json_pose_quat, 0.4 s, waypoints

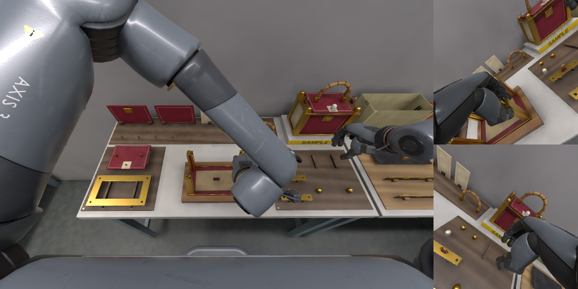R 436 -400 928, 0 0 -100, 100 1 0, 32, tips 17 22 123, 26 71 125, 6 71 124, -13 40 66. L 350 -89 897, 3 0 -100, -100 1 -3, 17, tips 16 -30 124, 25 -63 124, 6 -63 125, -14 -43 56. Base. Head 0 55. Camera 122 0 1405, 57 0 -82, 0 -100 0
{"right": {"position": [0.436, -0.400, 0.928], "rotation": [0.000, 0.705, 0.709, 0.001], "gripper": 0.032, "thumb": [0.017, 0.022, 0.123], "index": [0.026, 0.071, 0.125], "middle": [0.006, 0.071, 0.124], "ring": [-0.013, 0.040, 0.066]}, "left": {"position": [0.350, -0.089, 0.897], "rotation": [0.011, -0.704, 0.710, -0.014], "gripper": 0.017, "thumb": [0.016, -0.030, 0.124], "index": [0.025, -0.063, 0.124], "middle": [0.006, -0.063, 0.125], "ring": [-0.014, -0.043, 0.056]}, "base": [0.000, 0.000, 0.000], "head": [-0.001, 0.960]}

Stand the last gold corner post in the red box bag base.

{"right": {"gripper": 0.033, "index": [0.026, 0.072, 0.125], "ring": [-0.013, 0.041, 0.066]}, "left": {"position": [0.349, -0.088, 0.906], "rotation": [0.011, -0.703, 0.711, -0.013], "gripper": 0.025, "thumb": [0.016, -0.025, 0.124], "index": [0.025, -0.069, 0.125], "middle": [0.006, -0.069, 0.125], "ring": [-0.013, -0.043, 0.056]}, "head": [0.001, 0.960]}
